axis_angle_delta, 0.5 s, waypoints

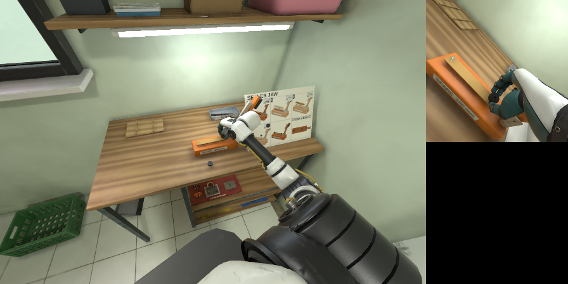R 517 -432 885, 15 0 -99, 99 -3 15, 21, tips 15 29 124, 24 64 125, 6 64 125, -10 40 65, -21 40 59. Base. Head -34 45. Camera 75 -51 1449, 56 -39 -73, -56 -83 2

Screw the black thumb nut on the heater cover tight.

position: 0.0 0.0 0.1; rotation: 0.00 0.01 -1.00 45.9; gripper: 0.4; thumb: 0.2 2.1 -0.6; index: -0.1 -1.2 -0.3; middle: -0.1 -1.0 -0.4; ring: 0.0 0.0 -0.6; little: 0.1 0.1 -0.4
base: 0.0 -0.1 0.0
head: 0.1 0.1
